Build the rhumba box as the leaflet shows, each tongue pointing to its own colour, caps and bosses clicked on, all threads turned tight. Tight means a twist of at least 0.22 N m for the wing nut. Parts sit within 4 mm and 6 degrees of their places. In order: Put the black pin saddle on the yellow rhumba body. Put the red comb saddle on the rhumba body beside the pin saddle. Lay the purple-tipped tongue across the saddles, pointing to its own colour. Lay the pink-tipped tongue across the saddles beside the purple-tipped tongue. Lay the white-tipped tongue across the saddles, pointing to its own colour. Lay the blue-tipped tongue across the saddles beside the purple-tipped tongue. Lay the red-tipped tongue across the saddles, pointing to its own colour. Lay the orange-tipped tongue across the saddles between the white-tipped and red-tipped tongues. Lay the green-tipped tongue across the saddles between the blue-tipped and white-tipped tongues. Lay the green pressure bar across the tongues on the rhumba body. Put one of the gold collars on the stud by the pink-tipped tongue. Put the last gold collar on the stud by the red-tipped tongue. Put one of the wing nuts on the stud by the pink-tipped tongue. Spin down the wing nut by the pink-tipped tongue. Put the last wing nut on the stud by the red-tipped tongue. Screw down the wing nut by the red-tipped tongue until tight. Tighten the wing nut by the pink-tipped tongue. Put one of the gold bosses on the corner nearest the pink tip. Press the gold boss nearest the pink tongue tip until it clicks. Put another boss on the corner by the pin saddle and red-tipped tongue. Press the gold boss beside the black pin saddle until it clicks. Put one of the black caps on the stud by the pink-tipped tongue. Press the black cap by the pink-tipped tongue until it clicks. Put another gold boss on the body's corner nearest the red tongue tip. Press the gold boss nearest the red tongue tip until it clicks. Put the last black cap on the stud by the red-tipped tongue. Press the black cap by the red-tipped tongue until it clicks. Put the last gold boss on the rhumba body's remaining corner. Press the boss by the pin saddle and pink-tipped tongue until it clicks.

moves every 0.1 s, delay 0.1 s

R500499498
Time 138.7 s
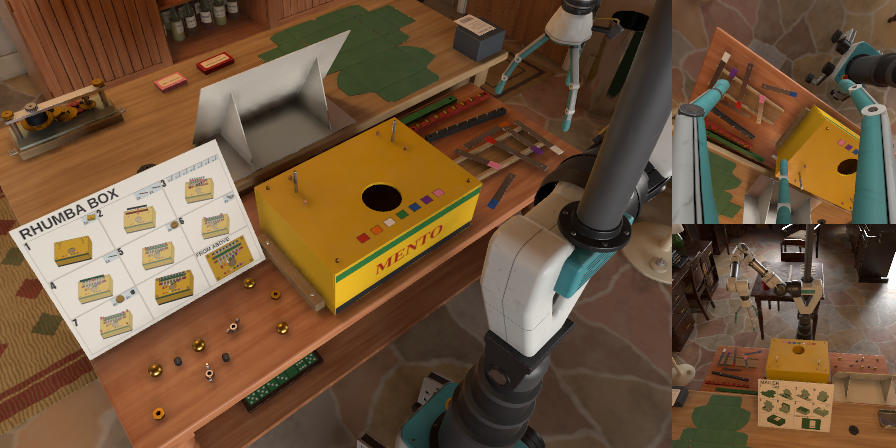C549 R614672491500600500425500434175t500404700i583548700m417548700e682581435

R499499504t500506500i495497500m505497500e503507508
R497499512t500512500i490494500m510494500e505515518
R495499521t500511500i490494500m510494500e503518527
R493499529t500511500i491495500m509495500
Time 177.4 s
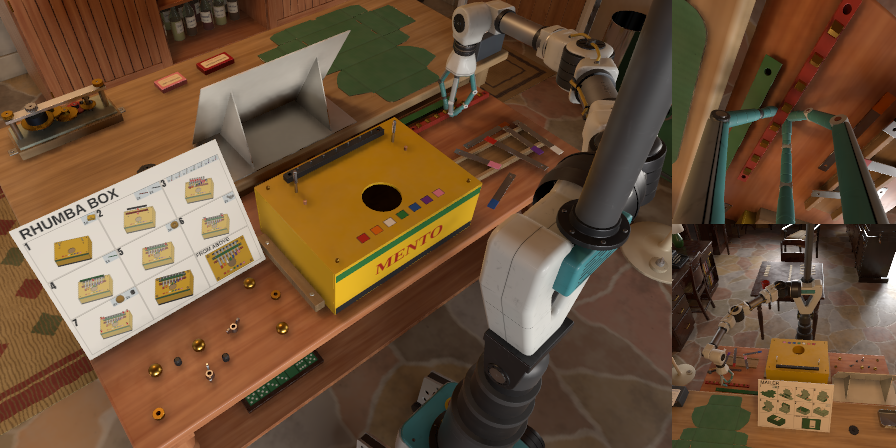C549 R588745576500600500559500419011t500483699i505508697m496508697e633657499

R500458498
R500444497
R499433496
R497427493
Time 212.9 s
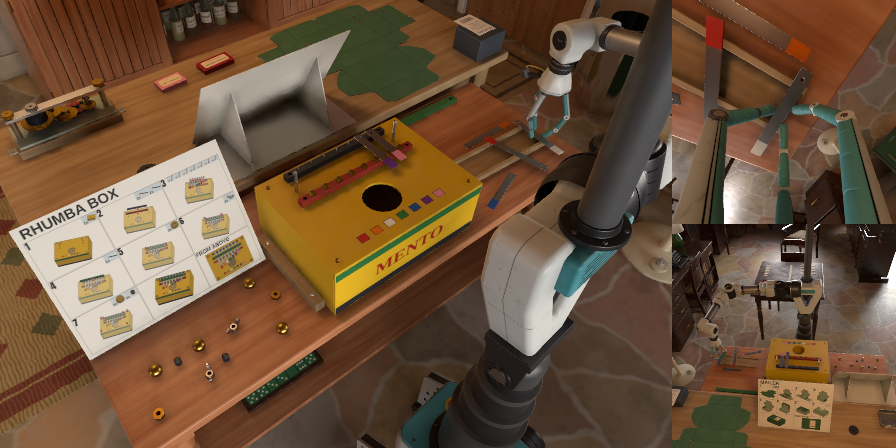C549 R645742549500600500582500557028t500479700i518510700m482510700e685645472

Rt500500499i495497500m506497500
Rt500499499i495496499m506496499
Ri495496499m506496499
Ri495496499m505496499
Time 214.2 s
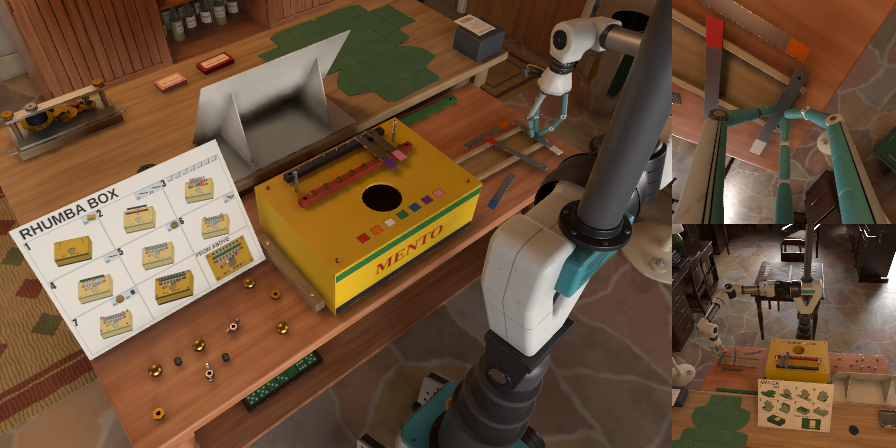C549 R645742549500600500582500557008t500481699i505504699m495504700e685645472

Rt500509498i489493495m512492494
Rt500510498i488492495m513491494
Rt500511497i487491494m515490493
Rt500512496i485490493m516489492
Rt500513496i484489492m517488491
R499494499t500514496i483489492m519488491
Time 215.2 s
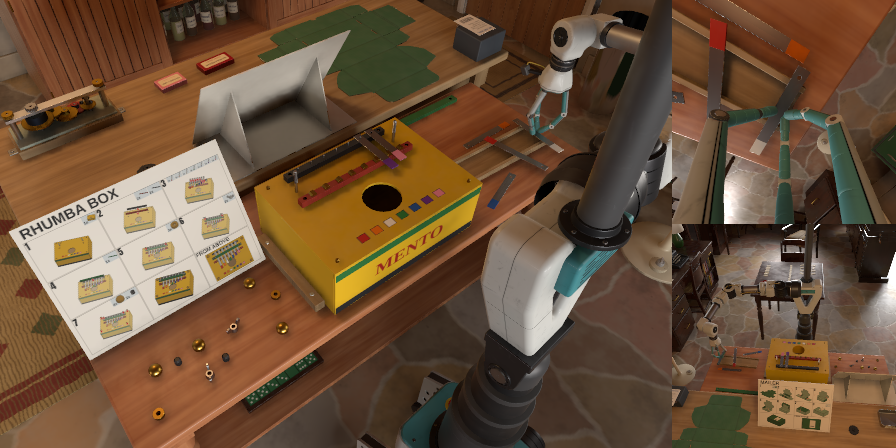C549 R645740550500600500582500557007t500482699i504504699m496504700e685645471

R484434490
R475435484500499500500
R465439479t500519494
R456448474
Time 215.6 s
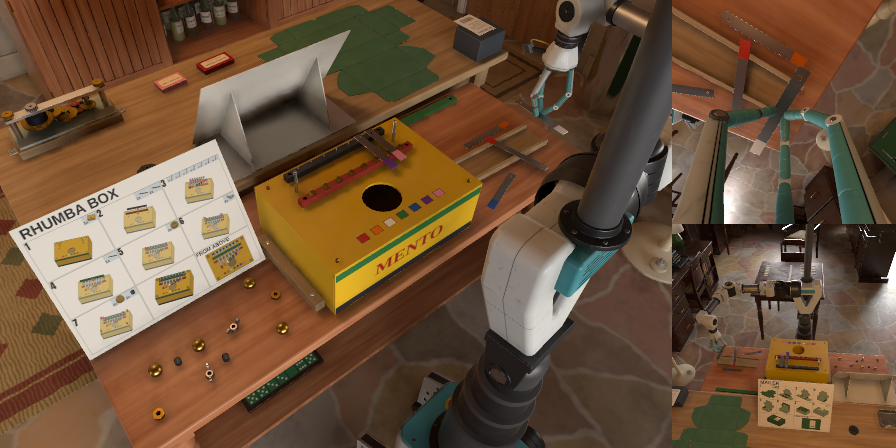C549 R641720547500600500582500557006t500482698i504504699m496504700e687643470

R448458470
R442468466
R438475464
R437480463
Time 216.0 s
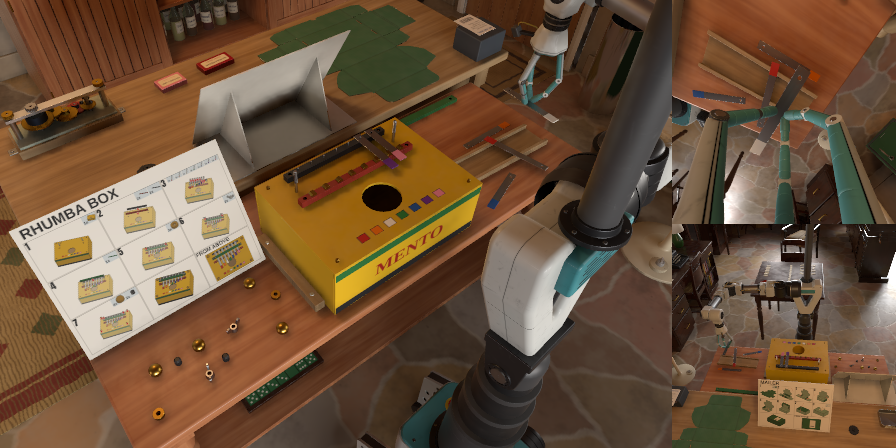C549 R628707540500600501582500558006t500482699i504504699m496504700e685642472

R436483463499499500500
R436483463
R436484462
R436483462
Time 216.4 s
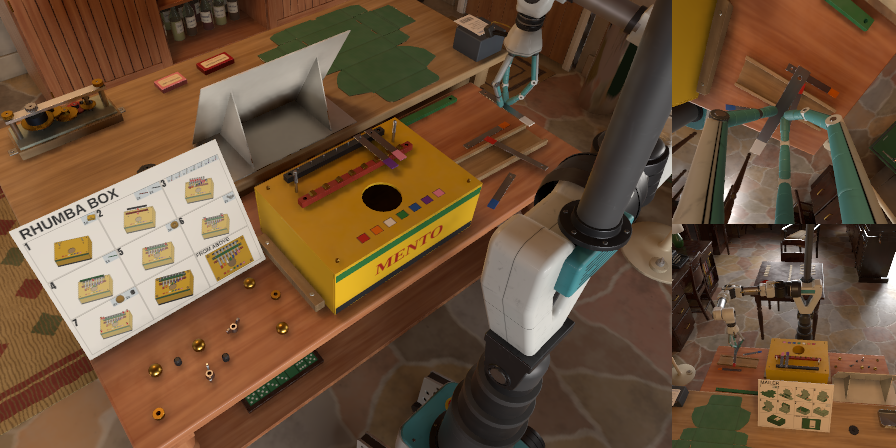C549 R606701528500600500581500558006t500482699i504504699m496504700e678643478

R436484462e467492525
R436483463500499501500e464488524
R436483463e460485524
R435483462
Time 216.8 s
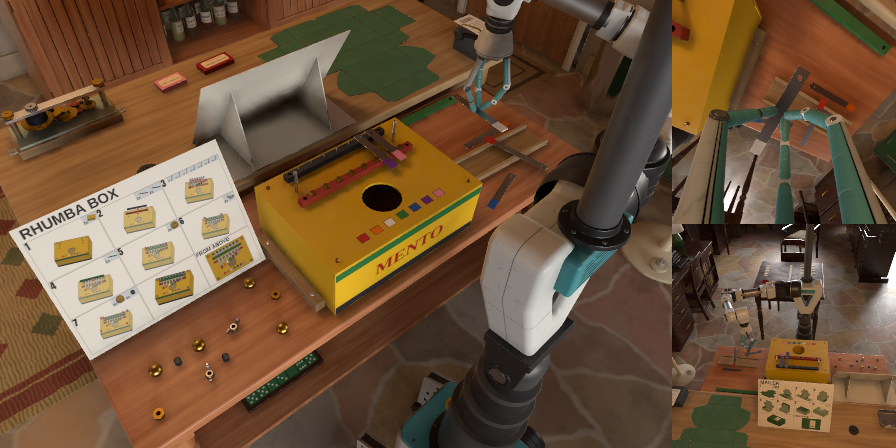C549 R586696517500600500581500558006t500482699i504504699m496504700e667643486

R436484462
R436484462
R436484462500499500500
R436484463
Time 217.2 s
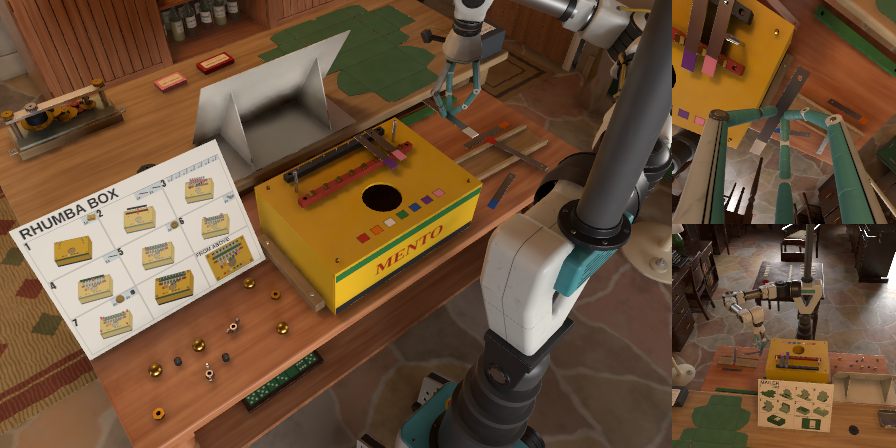C549 R566691505500600500581500559006t500482699i504504699m496504700e652639494

R436484463
R436484463e437489512
R436484462e435486508
R436484462e434484504
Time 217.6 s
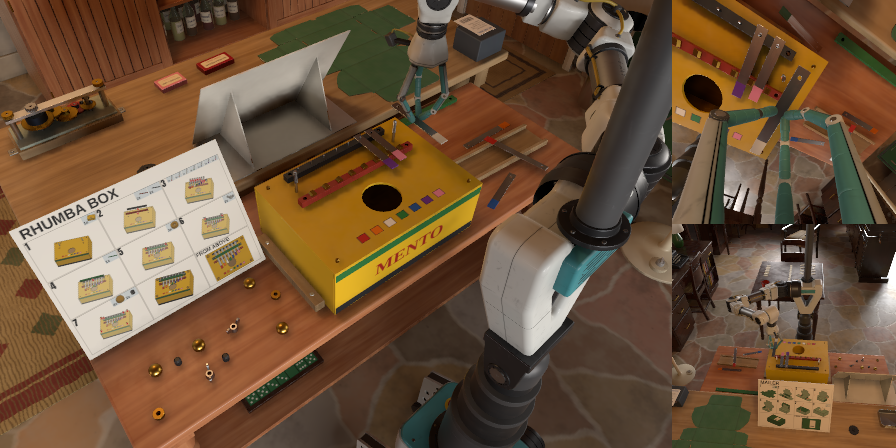C549 R546687494500600500580500560006t500482699i504504699m496504700e631637500

R436483462e438479500
R436487462500499500500e437479496
R436492462e438483493
R440506465e441492491
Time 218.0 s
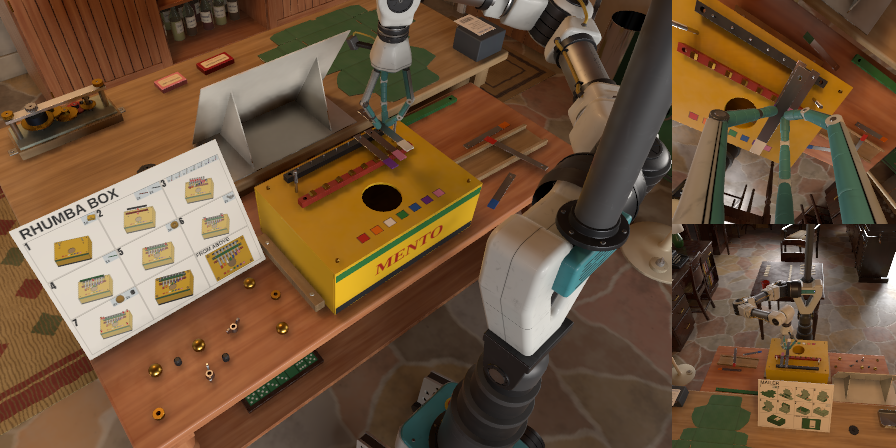C549 R529683484500600500580500560006t500482699i504504699m496504700e610630500

R448524469e450506492
R461539476
R476548484
R488545492
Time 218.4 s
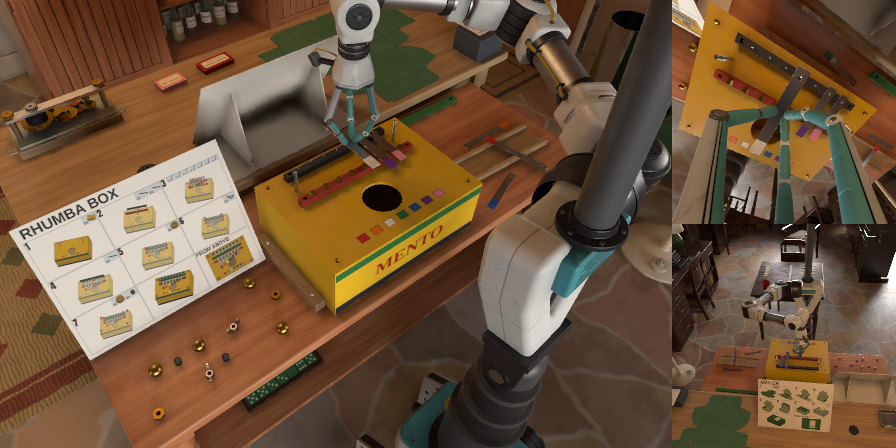C549 R509687473501600500580499560006t500482699i504504699m496504700e592630497

R495534496
R498521497
R500511498
R500504499500500501500
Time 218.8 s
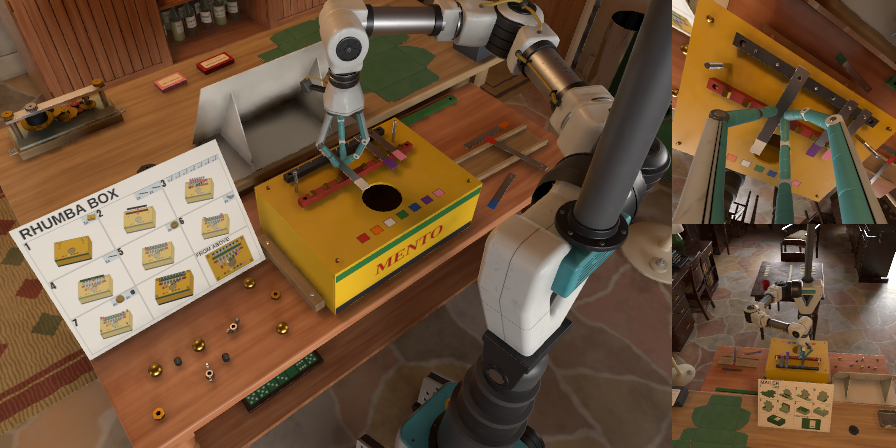C549 R506700471501600500580500560006t500482699i504504699m496504700e590636497

hold
hold
R500499498
hold
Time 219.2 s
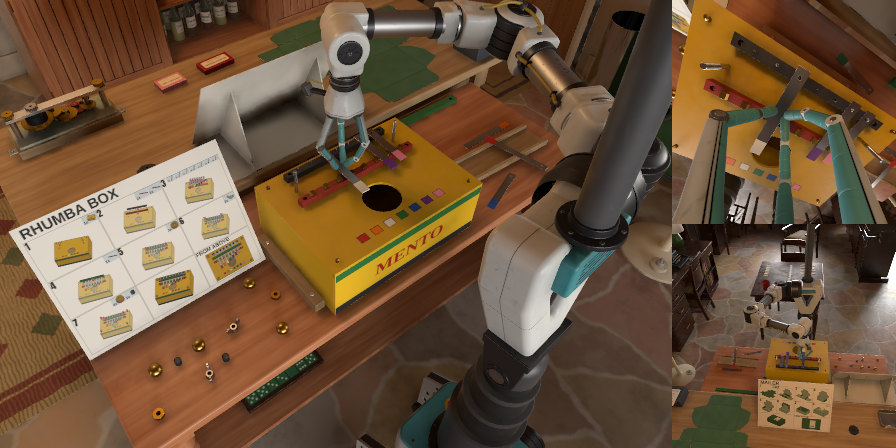C549 R506701471500600500580500560006t500482699i504504699m496504700e590637498

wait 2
R501502499
R501506499500499499500
R501509499
R500509499
R500506498
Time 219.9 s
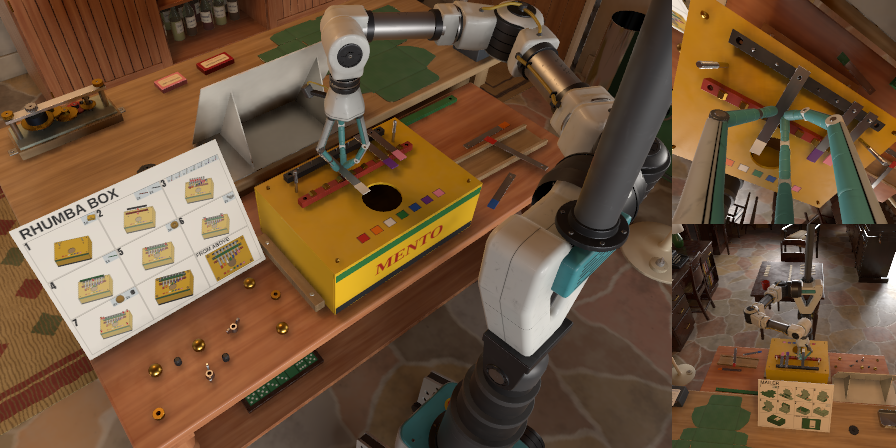C549 R506703471500600500579500561006t500482699i504504699m496504700e590637498

R500503498
hold
hold
hold
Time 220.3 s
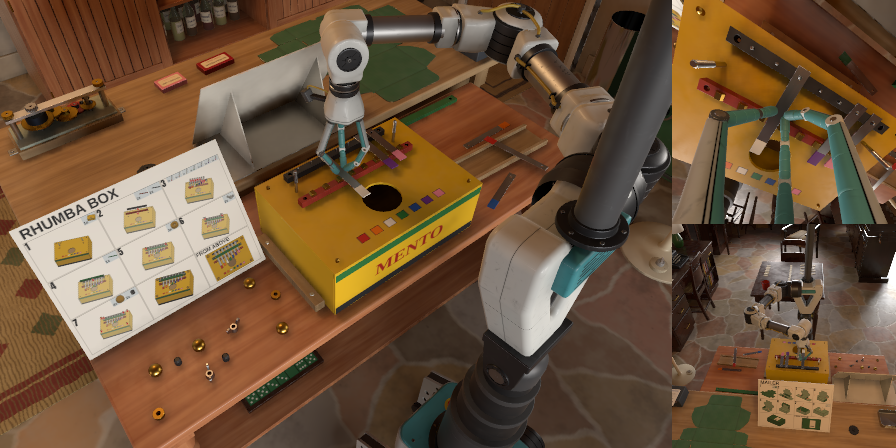C549 R506704471500600500579500561006t500482699i504504699m496504700e590638498

Rt500516495i482487490m520486489
Rt500508498i495495496m506495495
Rt500498500i511504500m490504499
Rt500495501i516507501m484507500
Rt500494501
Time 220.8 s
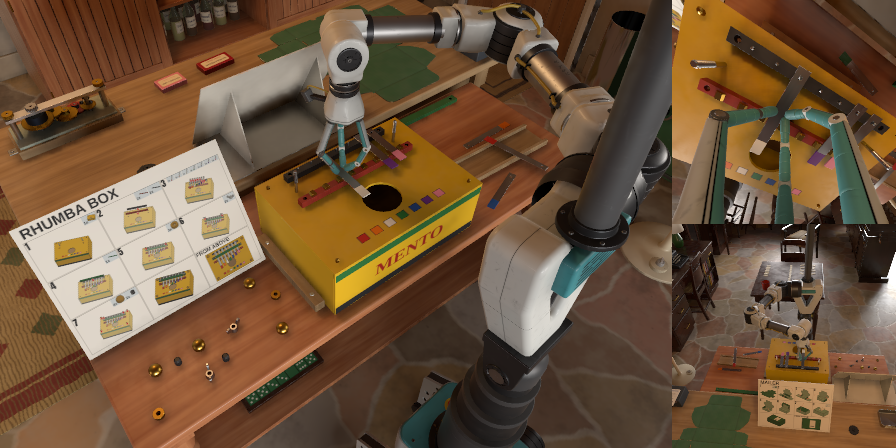C549 R506704471500600500579500561009t500482698i506505698m495505698e590638498

Rt500494502m484507503
Rt500497501m484507504
Rt500501500m483508504
R502495498m482508504
R504486498m480508505
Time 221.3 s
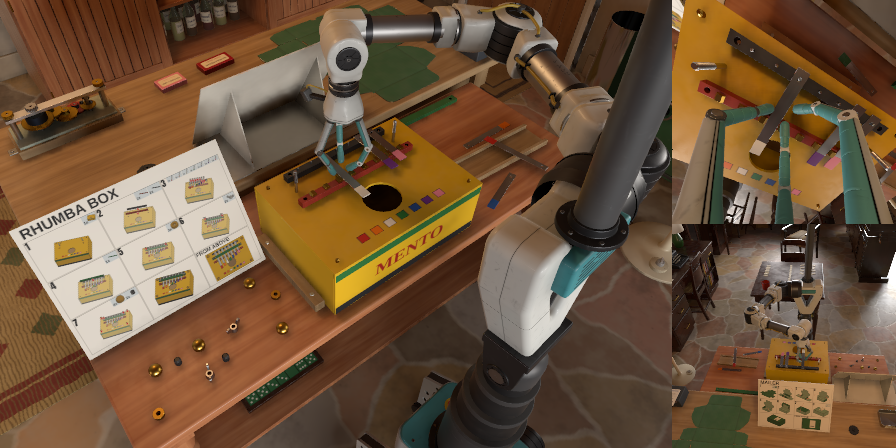C549 R505704471500600500579500561027t500476700i519511699m488508697e590638498

R513479500500504500500m480508505
R529476504500509500500m483507504
R545480509500515500500m504498499
R559488513500520500500m511495498
